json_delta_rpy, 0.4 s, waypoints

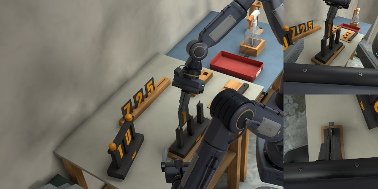R 448 116 220, 13 51 -85, 97 -25 0, 2. L 373 334 240, 29 -95 -12, -96 -29 0, 110. Base. Camera 56 1143 1259, 36 -67 -65, -92 -37 -13

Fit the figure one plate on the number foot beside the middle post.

{"right": {"position": {"x": 0.1, "y": 0.0, "z": -30.3}, "rotation": {"roll": 0.3, "pitch": 0.4, "yaw": 0.0}, "grip": 0.00}, "left": {"position": {"x": 0.0, "y": 0.1, "z": 0.0}}, "base": {"forward": -0.1, "left": -0.2, "turn_left": 0.0}}
